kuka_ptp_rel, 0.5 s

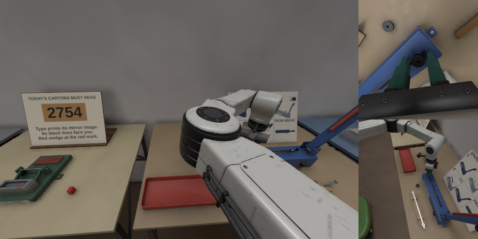R joints -22 90 96 77 -91 -84 -17, 855 -182 106, 0 0 -100, 62 78 0, 35. Torso joints 347. Base. Camera 530 180 509, 83 -14 -54, -17 -99 0

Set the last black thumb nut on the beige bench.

PTP_REL {A1 0.06, A2 0.11, A3 -0.16, A4 -0.17, A5 -0.33, A6 -0.12, A7 61.38}
SET_torso({t1 -2.6})
